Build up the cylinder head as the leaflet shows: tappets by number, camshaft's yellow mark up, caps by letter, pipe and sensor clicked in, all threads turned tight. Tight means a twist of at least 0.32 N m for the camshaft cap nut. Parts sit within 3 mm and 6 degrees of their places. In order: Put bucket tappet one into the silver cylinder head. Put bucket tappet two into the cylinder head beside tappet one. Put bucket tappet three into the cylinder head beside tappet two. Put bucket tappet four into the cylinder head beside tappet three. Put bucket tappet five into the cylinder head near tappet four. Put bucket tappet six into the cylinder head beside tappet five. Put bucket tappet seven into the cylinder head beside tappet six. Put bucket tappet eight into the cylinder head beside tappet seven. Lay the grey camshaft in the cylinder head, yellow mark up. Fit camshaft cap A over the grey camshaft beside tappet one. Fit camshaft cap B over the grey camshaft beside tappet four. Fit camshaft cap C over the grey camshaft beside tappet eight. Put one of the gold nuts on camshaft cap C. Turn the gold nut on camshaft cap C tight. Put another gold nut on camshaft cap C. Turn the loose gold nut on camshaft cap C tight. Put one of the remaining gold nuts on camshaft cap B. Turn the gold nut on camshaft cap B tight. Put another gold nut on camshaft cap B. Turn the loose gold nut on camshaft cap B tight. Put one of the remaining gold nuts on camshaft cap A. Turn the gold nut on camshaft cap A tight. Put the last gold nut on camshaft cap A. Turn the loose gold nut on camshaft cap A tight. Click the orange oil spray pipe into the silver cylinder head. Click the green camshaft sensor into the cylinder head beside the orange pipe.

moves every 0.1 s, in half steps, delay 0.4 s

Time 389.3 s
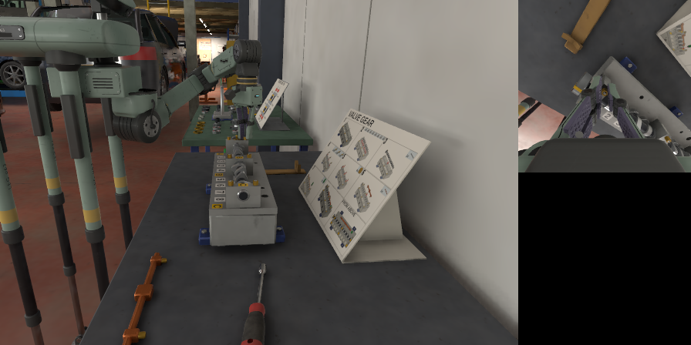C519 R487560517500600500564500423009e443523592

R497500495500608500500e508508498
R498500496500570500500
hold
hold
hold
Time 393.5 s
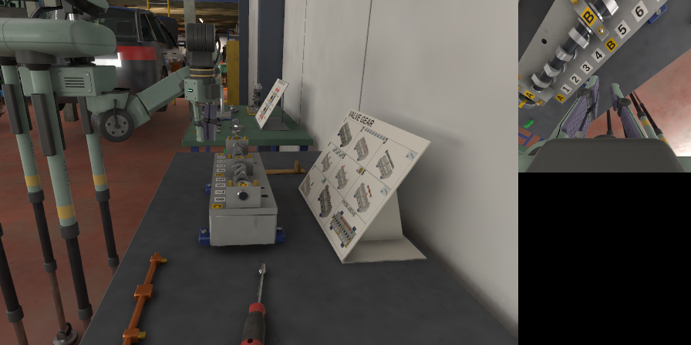C519 R460552478500600500437500422019e447512565

R487518448501488488504e527506457
R481526424501484484500e540510429
R476530407501480479506e539502410
R473534397500478478500e538504392
R474534394497478477500e530504385
R472536390496478475500e524510374
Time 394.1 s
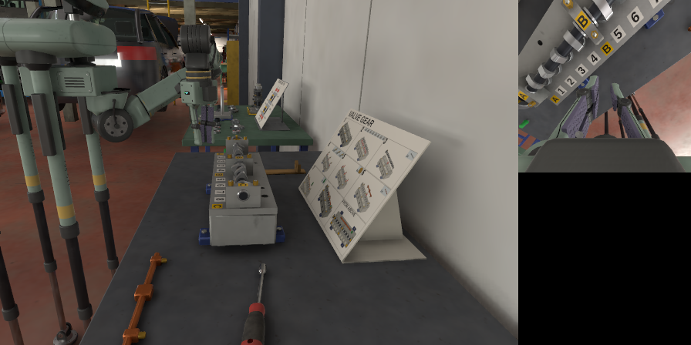C519 R459554473504600500440503420020e450513560

R472536395494478476505e509504375
R473536392494478476500e491490376
R473534392493478474504e483496373
R474534394491480475500e479508373
R473536392490480476503e468510374
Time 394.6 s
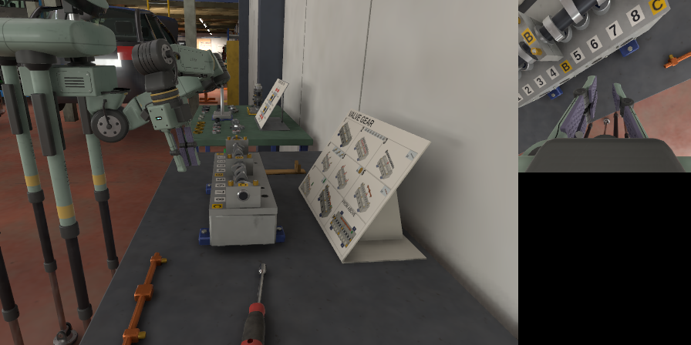C519 R452563445525597503460513409026e459514530

R473534392489480474500
R473534392489480474503
R474534394487480475500
R475534396487482475500
R475534396487484475500
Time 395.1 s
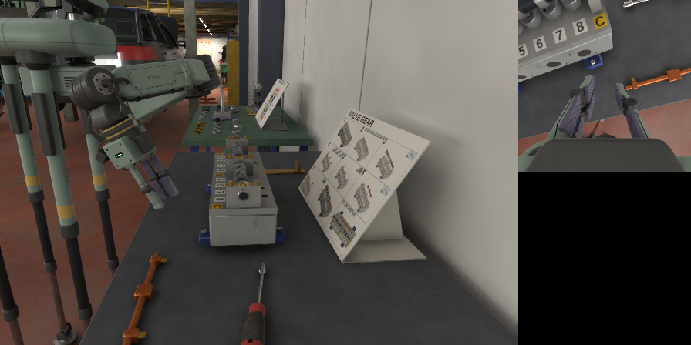C519 R444573415545589505483514403036e454515494

R476534402486486478503
R489536431489490483500
R502534465494494489500
R507522487
hold
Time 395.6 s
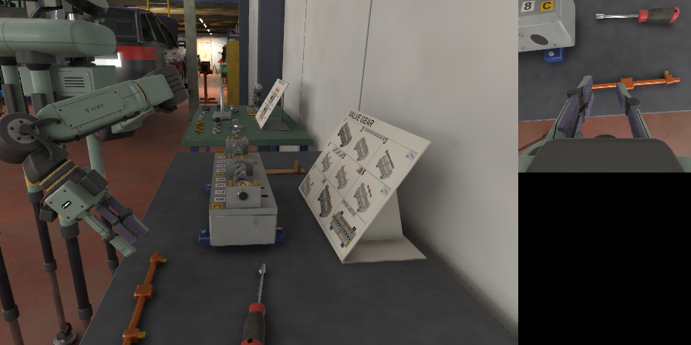C519 R436583386564577507504506400039e436522462

hold
hold
R502500499
hold
R506506499
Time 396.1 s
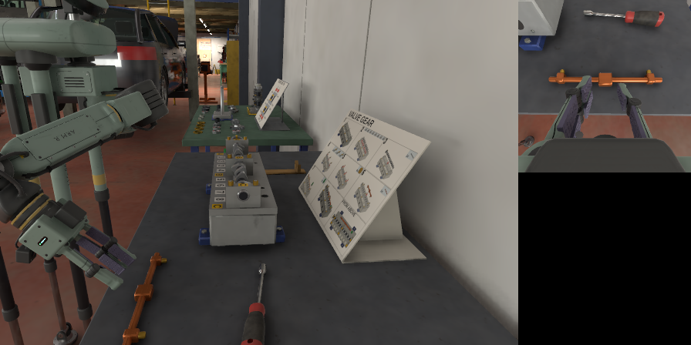C519 R435589376570571507510501400042e428529453

R516516501
R523522501
R523522501
R522520502
R521520501
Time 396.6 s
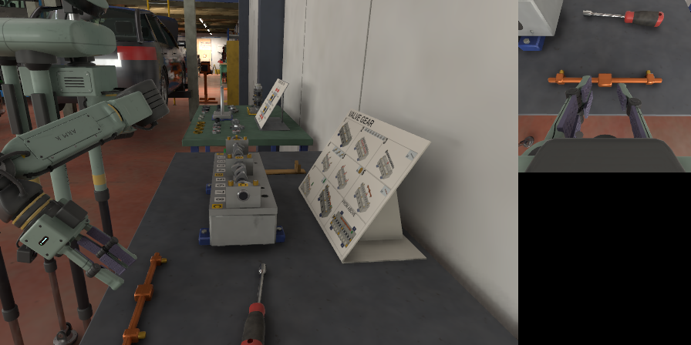C519 R436590376570571507509501400042e428529453

R516514501
R507506501
hold
R498500501498502501477
hold
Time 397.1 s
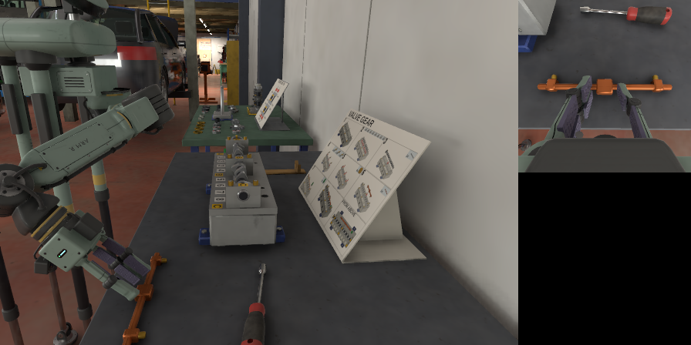C519 R442596376570571507509501400042e431532454

R500500500
hold
hold
hold
hold
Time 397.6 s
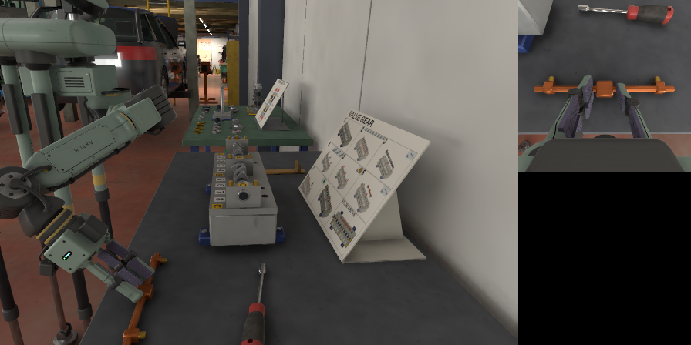C519 R443596376570571506508500400036e432532455

hold
hold
hold
R501484497498486505500
R503472496498470513500
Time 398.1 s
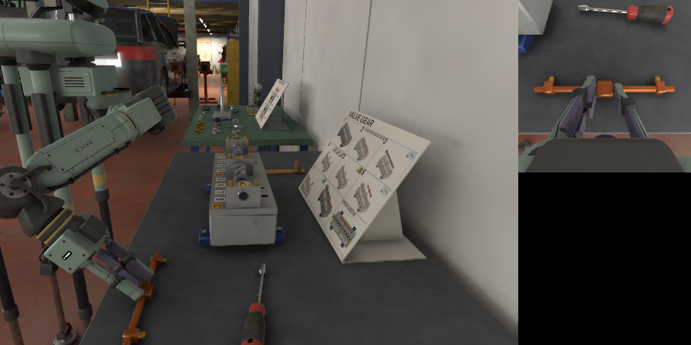C519 R443596376570571506508500400029e432532455

R505474497495458521500
R508484498492448524500
R508488498489442526500
R508492498484440526500
R509492500481440524500
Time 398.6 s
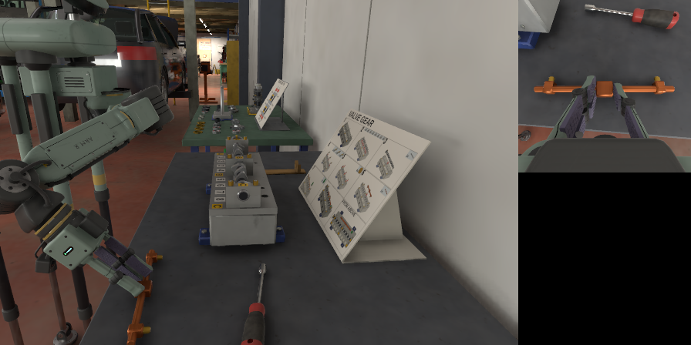C519 R443593376565575513520500402029e430532453

R508494503479442520500
R506496503478442518500
R505496504475442517500
R503496505473442514500
R504496507473442509500
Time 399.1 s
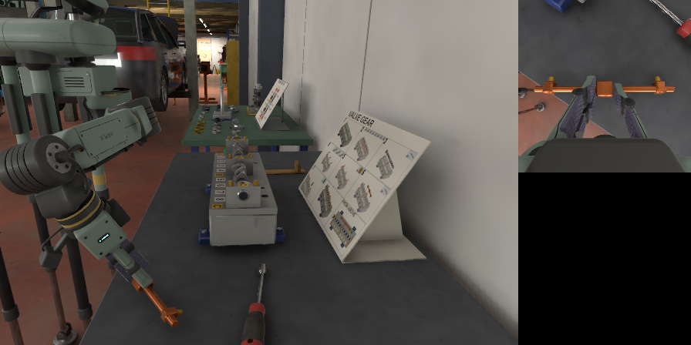C519 R445590375532590529567500426029e424538448

R502498508472440508500
R499498507471442504500
R498498505470442502500
R497498506470440498500
R497500506470440495500e546500562
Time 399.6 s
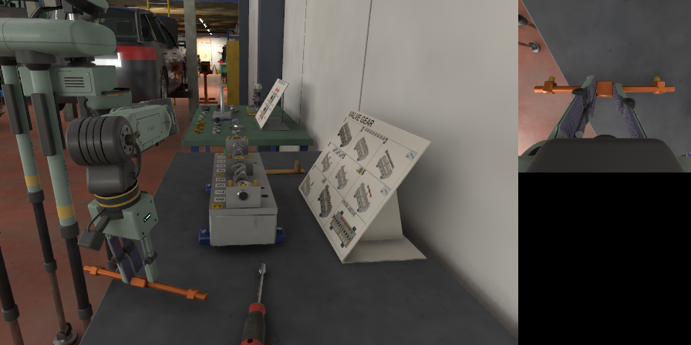C519 R446589377505599516597499474029e436538456

R494500505471442492500
R493502504474440489500
R492502502476442485500
R491502500477442483500
R490502498478440480500
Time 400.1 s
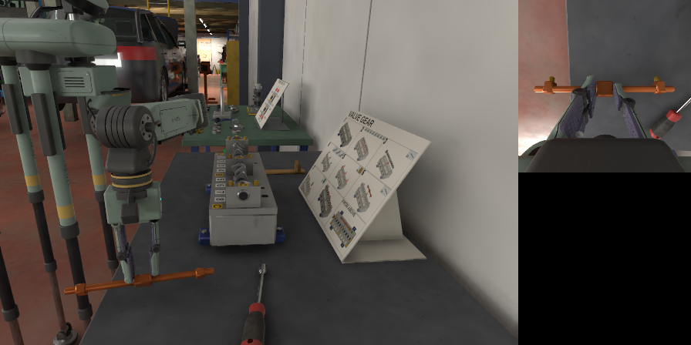C519 R445589378504599489595499530029e452537475

R492502497482442478500
R491504496484440474500
R492506493486440473500
R492506493490440472500
R494508492494440471500
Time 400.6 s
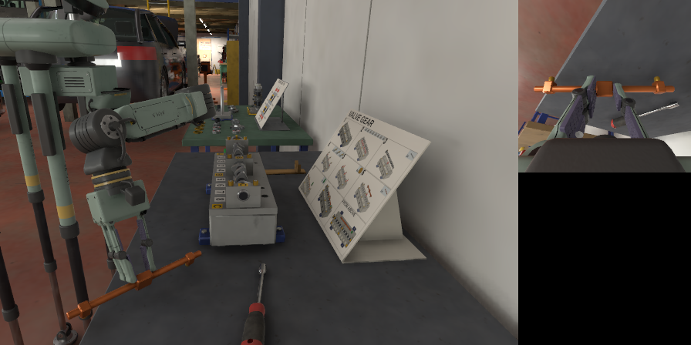C519 R443590379529592475565500576029e454531480

R494510492497444472500
R496514493498458479500
R498514496500476487500
R499510498501488493500
hold
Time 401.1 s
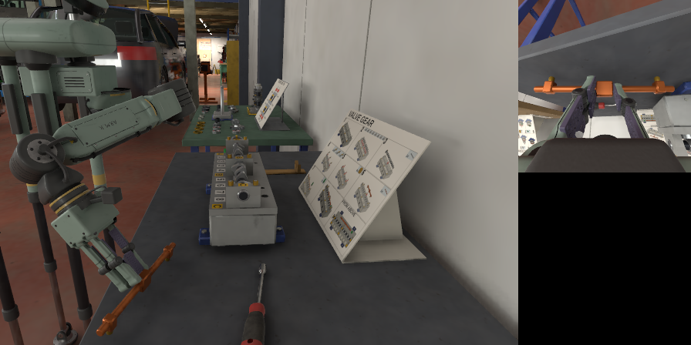C519 R441591377562578492514500599029e441529463

R500500500
hold
hold
hold
R500500500500500500513
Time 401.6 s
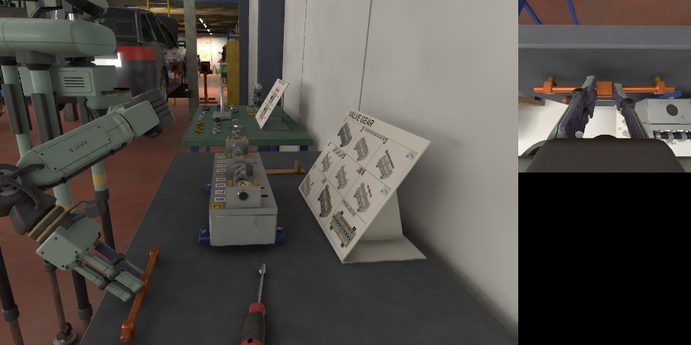C519 R441594376571570507491500600029e431533454

hold
hold
hold
hold
hold
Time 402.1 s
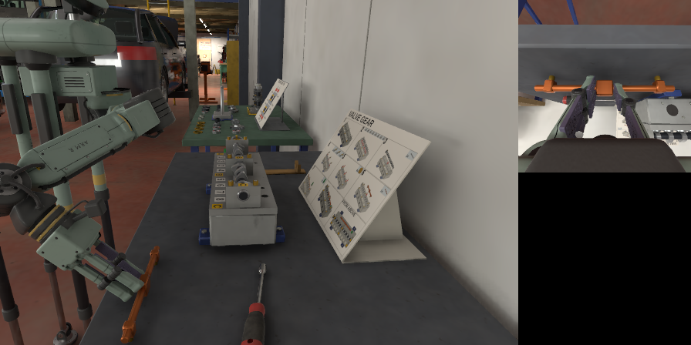C519 R441594376571570506491500600033e432533454

R500498500499500503500
R499496498499500507500
R502494499499500519500
R505490502497500538500
R513488502496500547500
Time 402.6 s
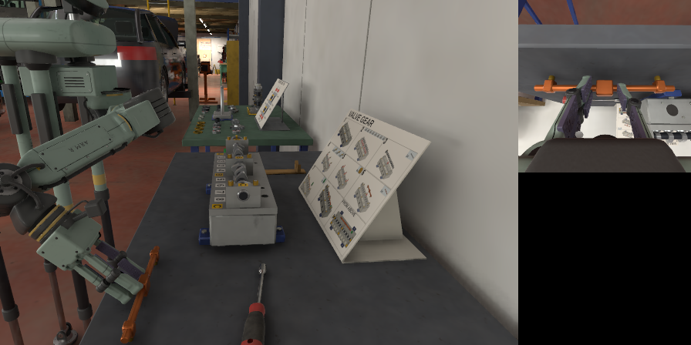C519 R441594376571570506491500600042e432533454

R514490502496500552500
R514494502496500552500
R514496502494500553500
R514496502494500548500
R514500502496500545500
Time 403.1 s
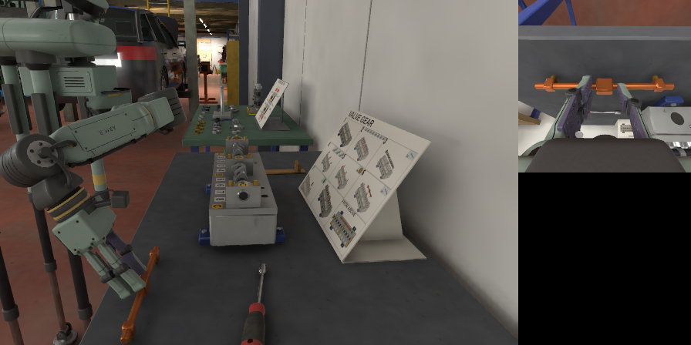C519 R442592376547588504491500600042e438533459

R509500500499500532500
R504500500498500514500
R500500500
hold
hold
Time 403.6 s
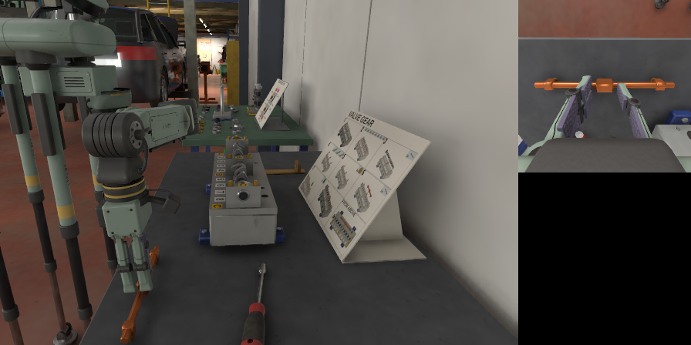C519 R446591377503600500491500600042e446539466

R500504500
R499506498500500500476
hold
R500502500
hold
hold
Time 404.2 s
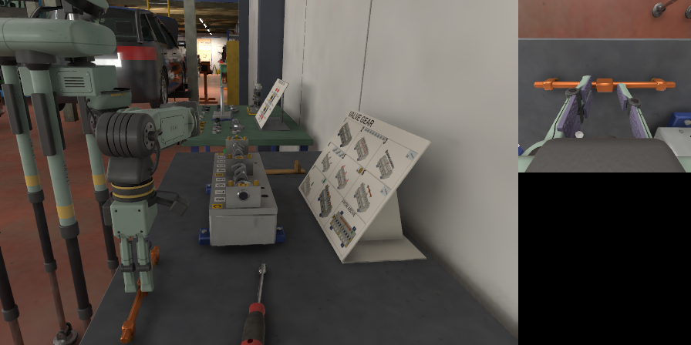C519 R446591376500600500491500600042e447540466

hold
hold
hold
hold
hold
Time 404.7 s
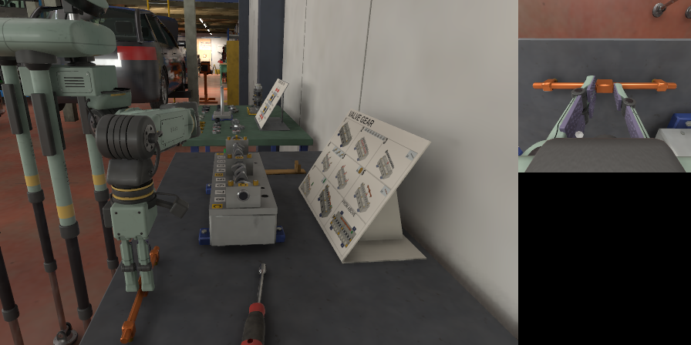C519 R446592376500600500491500600030e447541466

R500474500
R500444500
R501414502
R503394505
R512384514
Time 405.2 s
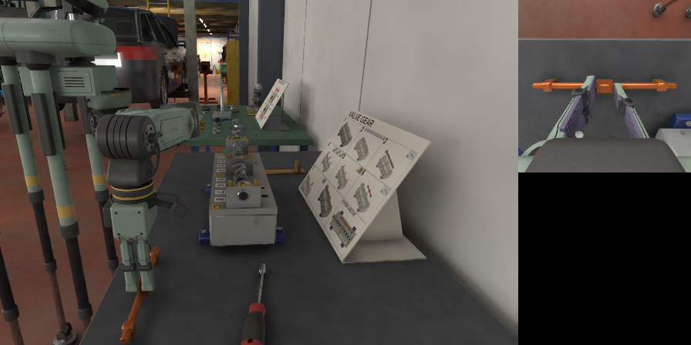C519 R446592376500600500491500600029e447541466

R523388526
R536398542
R548412556
R560434568
R570450578
